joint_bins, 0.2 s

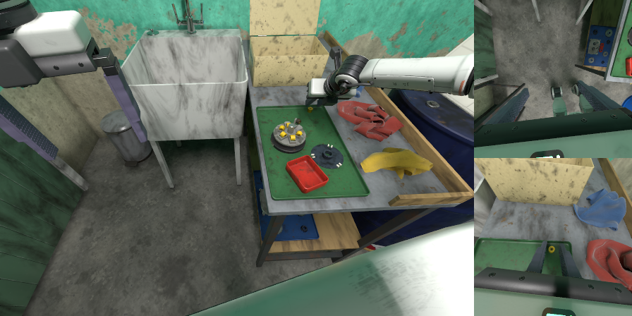R joints 95 57 -117 79 -119 42 -119, 657 -468 49, 59 -21 -78, -33 -94 0, 32. L joints 116 35 -92 101 -67 98 -112, 419 135 259, 0 0 -100, 0 -100 0, 128. Torso joints 327. Camera 143 -21 490, 60 -18 -78, -28 -96 0

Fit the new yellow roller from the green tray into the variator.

123 126 128 126 125 125 131 64 128 128 128 128 128 128 128 255 128
